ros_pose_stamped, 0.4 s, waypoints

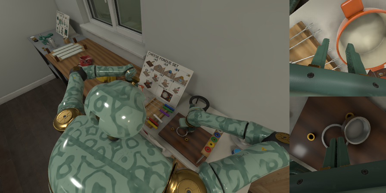R 442 -182 85, 22 14 -96, 50 -86 -1, 2. L 512 236 114, -1 0 -100, 87 50 -1, 34. Base. Camera -14 -175 824, 57 34 -75, 47 -88 -4
right_pose: {position: {x: 0.4423, y: -0.1824, z: 0.0855}, orientation: {x: -0.957, y: -0.258, z: -0.127, w: 0.037}}
right_gripper: {position: 0.0016}
left_pose: {position: {x: 0.5121, y: 0.2364, z: 0.1143}, orientation: {x: -0.499, y: -0.866, z: 0.005, w: 0.004}}
left_gripper: {position: 0.0336}
base: {forward: 0.0000, left: 0.0000, turn_left: 0.000}

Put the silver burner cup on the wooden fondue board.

right_pose: {position: {x: 0.4485, y: -0.1921, z: 0.0896}, orientation: {x: -0.958, y: -0.259, z: -0.111, w: 0.057}}
right_gripper: {position: 0.0400}
left_pose: {position: {x: 0.5121, y: 0.2370, z: 0.1137}, orientation: {x: -0.503, y: -0.864, z: 0.005, w: 0.002}}
